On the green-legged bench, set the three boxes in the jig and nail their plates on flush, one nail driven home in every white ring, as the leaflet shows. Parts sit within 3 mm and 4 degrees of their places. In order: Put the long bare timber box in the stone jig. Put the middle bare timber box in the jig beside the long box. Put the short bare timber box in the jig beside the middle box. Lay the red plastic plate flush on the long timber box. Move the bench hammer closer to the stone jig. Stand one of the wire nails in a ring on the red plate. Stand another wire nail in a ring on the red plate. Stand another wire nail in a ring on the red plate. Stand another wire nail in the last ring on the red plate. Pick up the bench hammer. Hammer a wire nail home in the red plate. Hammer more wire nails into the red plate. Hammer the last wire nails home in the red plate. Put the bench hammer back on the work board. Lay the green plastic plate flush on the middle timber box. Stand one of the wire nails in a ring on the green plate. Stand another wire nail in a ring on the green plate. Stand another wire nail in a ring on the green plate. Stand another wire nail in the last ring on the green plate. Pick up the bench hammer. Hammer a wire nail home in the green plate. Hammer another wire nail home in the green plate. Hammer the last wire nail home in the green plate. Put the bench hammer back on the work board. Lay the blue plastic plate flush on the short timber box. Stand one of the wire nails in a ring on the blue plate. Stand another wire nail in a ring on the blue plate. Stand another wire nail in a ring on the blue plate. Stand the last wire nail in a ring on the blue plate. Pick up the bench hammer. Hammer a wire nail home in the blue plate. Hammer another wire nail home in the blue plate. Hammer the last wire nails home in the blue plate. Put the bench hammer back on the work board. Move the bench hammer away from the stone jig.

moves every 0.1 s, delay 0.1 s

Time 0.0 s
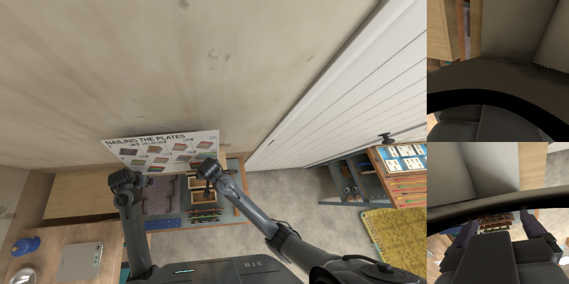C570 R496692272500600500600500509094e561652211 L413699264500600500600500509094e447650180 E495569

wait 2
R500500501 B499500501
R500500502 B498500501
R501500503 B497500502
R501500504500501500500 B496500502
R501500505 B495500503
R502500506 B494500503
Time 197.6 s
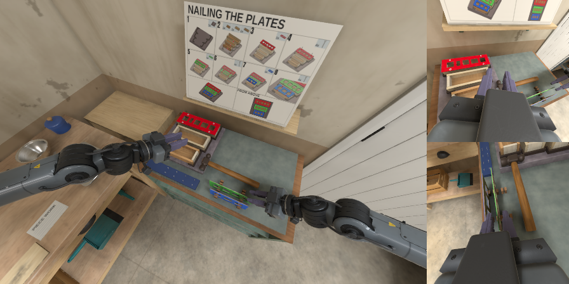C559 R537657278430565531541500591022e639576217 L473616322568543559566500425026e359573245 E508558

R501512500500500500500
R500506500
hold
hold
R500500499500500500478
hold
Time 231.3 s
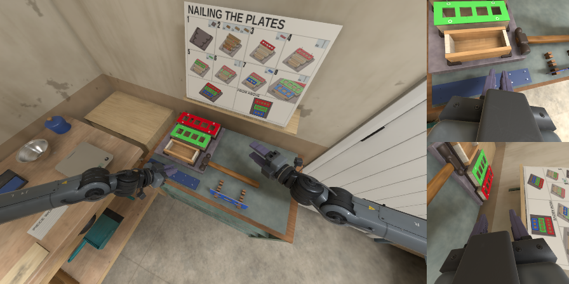C559 R538627317443526578485404522050e635574227 L456662309549571551572500430014e359579244 E508558

L497514494
L498507497
hold
hold
hold
hold
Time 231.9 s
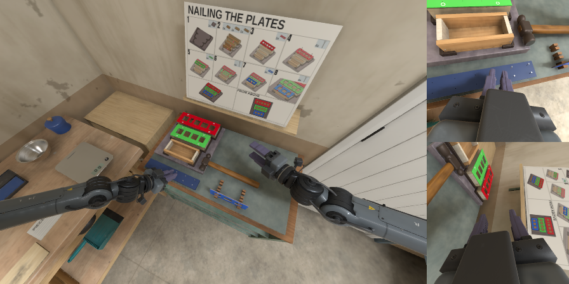C559 R538627317443526578485404522050e635574227 L454667307549571551572500430014e359581243 E508558

hold
L500504501
L500508501
L501510500499500500500
L501510499e503500507
L500509500
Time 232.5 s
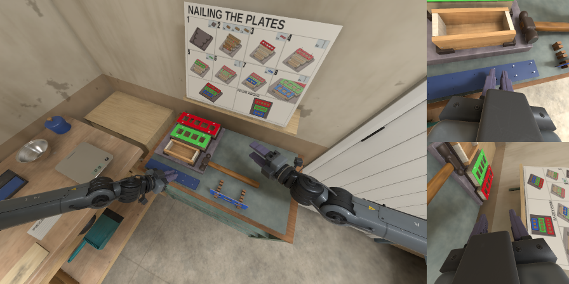C559 R538627317443526578485404522050e635574227 L455671307549571550572500430014e360582246 E508558

L500506501
L500504499
hold
hold
L500500501500500500486
hold
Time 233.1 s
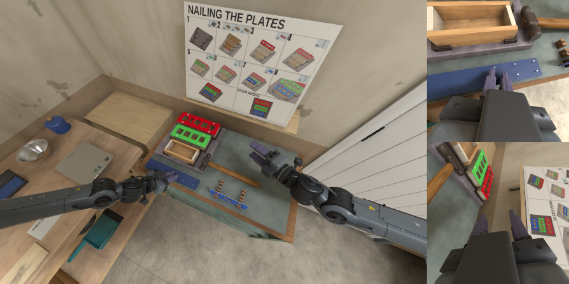C559 R538627317443526578485404522050e635574227 L455673307549571550572500430014e361582246 E508558

hold
hold
hold
hold
hold
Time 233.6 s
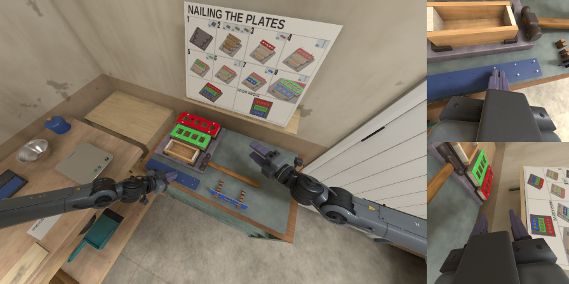C559 R538627317443526578485404522050e635574227 L455673307549571550572500430002e361582247 E508558

hold
L500494500
L500487500
L500480501
L501473504
L505464508500499500500
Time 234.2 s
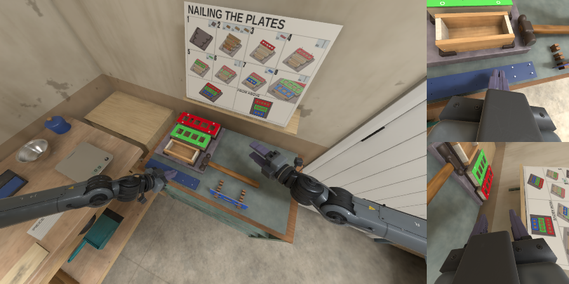C559 R538627317443526578485404522050e635574227 L455666307549571550572500430002e360580245 E508558

L510460515
L519472526500498500500
L528487536500496500500e523496542
L532496541501495500500e530498547
L532499541501495500500e533502543
